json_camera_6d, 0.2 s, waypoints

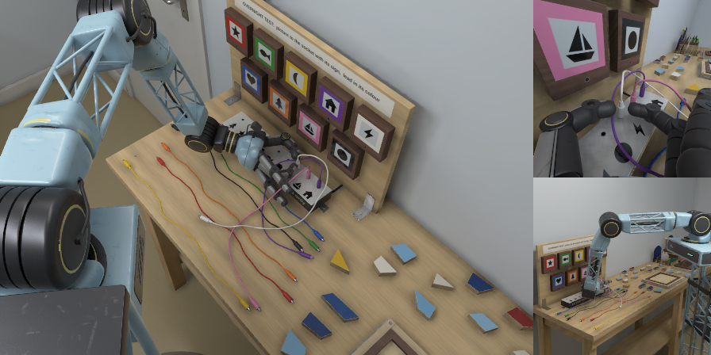R 86 -43 1388, 96 29 3, -22 79 -58, 17, tips 0 -21 158, 30 122 160, 0 19 160, -30 121 160. Base. Camera 1156, 0 -60 -80
{"arm": {"position": [0.086, -0.043, 1.388], "rotation": [0.189, -0.549, -0.814, -0.217, 0.785, -0.580], "gripper": 0.017, "thumb": [0.000, -0.021, 0.158], "index": [0.030, 0.122, 0.160], "middle": [0.000, 0.019, 0.160], "ring": [-0.030, 0.121, 0.160]}, "base": [0.000, 0.000, 0.000]}

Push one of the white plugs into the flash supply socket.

{"arm": {"position": [0.092, -0.044, 1.384], "rotation": [0.260, -0.505, -0.823, -0.286, 0.774, -0.566], "gripper": 0.020, "thumb": [0.000, -0.023, 0.158], "index": [0.030, 0.124, 0.157], "middle": [0.000, 0.021, 0.160], "ring": [-0.030, 0.125, 0.157]}, "base": [0.000, 0.000, 0.000]}
